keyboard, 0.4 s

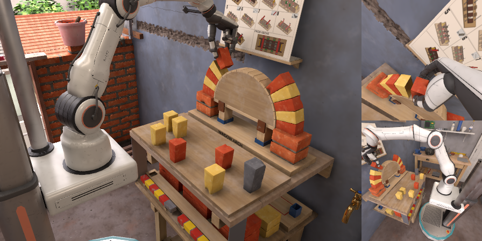R 190 343 1328, 10 98 -16, 81 1 59, 50, tips 22 30 177, 34 101 178, 9 101 178, -14 61 79, -31 60 72. Base. Camera 709, 0 46 89, 100 1 0

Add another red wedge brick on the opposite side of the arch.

> d4 f14 w9 k1 e1 l1 x15 thumb 0 3 -1 index -1 -2 0 middle 0 -1 -1
